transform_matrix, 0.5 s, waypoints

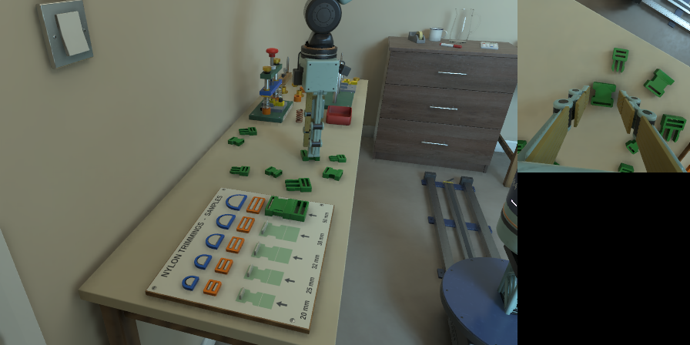R 736 172 44, 0 0 -100, -34 94 0, 57. Camera 605 1148 484, 24 -84 -48, -96 -28 1
matrix: -0.940 -0.342 -0.001 0.736 -0.342 0.940 0.001 0.172 0.000 0.001 -1.000 0.044; gripper: 0.057

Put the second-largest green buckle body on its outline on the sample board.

matrix: -0.940 -0.341 0.001 0.737 -0.341 0.940 0.001 0.172 -0.001 0.001 -1.000 0.028
